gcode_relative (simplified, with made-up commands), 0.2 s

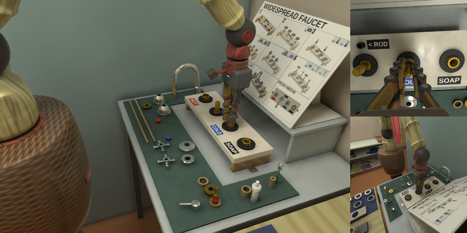R 654 144 97, 1 0 -100, 23 -97 0, 11. Camera 398 -597 599, 8 83 -55, 100 -10 -1

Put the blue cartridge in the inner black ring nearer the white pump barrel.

G91 G1 X4.3 Y0.6 Z8.1 A0.1 B0.1 C0.0 S23.4
